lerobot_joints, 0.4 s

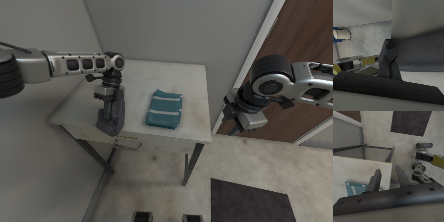R joints 82 54 -87 126 76 -88 150, 374 -185 236, 14 -2 -99, -97 -22 -13, 40. L joints 87 29 -111 64 106 -102 104, 442 254 178, -53 18 -83, 78 -27 -56, 7. Torso joints 414. Base. Head 3 49. Camera 118 4 589, 66 3 -75, 5 -100 0
{"right_j1.pos": 81.8, "right_j2.pos": 53.8, "right_j3.pos": -87.2, "right_j4.pos": 126.5, "right_j5.pos": 76.0, "right_j6.pos": -88.4, "right_j7.pos": 150.2, "right_grip.pos": 36, "left_j1.pos": 87.0, "left_j2.pos": 29.1, "left_j3.pos": -110.6, "left_j4.pos": 64.1, "left_j5.pos": 106.2, "left_j6.pos": -102.2, "left_j7.pos": 104.1, "left_grip.pos": 6, "t1.pos": 414.0, "forward.pos": 0.0, "left.pos": 0.0, "turn_left.pos": 0.0, "pan.pos": 2.9, "tilt.pos": 48.7}

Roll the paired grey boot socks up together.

{"right_j1.pos": 81.8, "right_j2.pos": 53.8, "right_j3.pos": -87.1, "right_j4.pos": 126.4, "right_j5.pos": 76.1, "right_j6.pos": -88.4, "right_j7.pos": 150.1, "right_grip.pos": 36, "left_j1.pos": 85.5, "left_j2.pos": 26.0, "left_j3.pos": -110.8, "left_j4.pos": 58.4, "left_j5.pos": 106.3, "left_j6.pos": -103.7, "left_j7.pos": 101.7, "left_grip.pos": 4, "t1.pos": 413.8, "forward.pos": 0.1, "left.pos": 0.0, "turn_left.pos": 0.0, "pan.pos": 2.9, "tilt.pos": 48.7}
